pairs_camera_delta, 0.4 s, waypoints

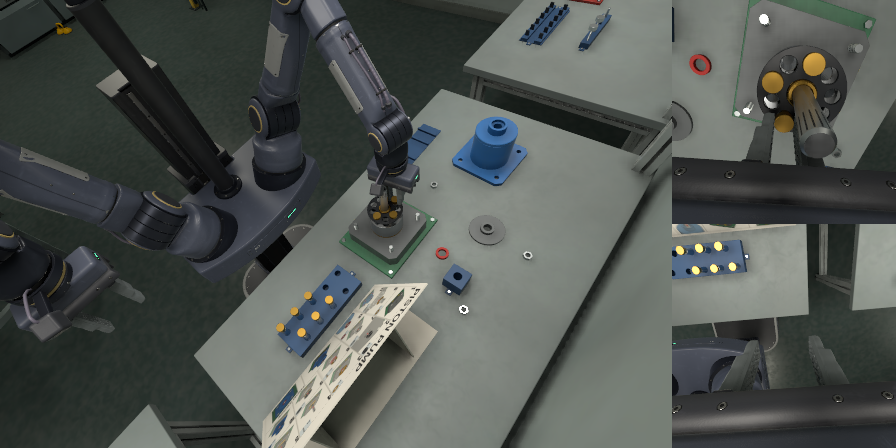R -345 138 527, 20 50 84, -65 71 -27, 50. L 150 -68 836, 20 51 84, -84 -36 41, 19. Base. Camera 1649, -19 -50 -84

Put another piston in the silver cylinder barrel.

R: position x=+0 y=+0 z=+0 | L: position x=+0 y=+2 z=+5 rotation rx=+0.0 ry=-0.2 rz=+0.1 grip=-10 | base forward=+0 left=+0 turn_left=+0.0
